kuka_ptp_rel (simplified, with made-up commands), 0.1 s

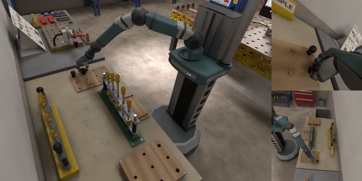R joints 42 67 68 8 0, 603 -469 34, 0 0 -100, 75 -67 0, 21, tips 15 27 125, 24 64 126, 6 62 125. Torso joints 628. Base. Camera 881 586 837, -43 -59 -69, -83 55 5

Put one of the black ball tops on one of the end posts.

PTP_REL {A1 0.00, A2 0.05, A3 -0.08, A4 0.04, A5 0.00}
GRIP(3.2)
SET_thumb({thumb_x 1.0, thumb_y 2.0, thumb_z 0.0})
SET_index({index_x -1.0, index_y -1.0, index_z 0.1})
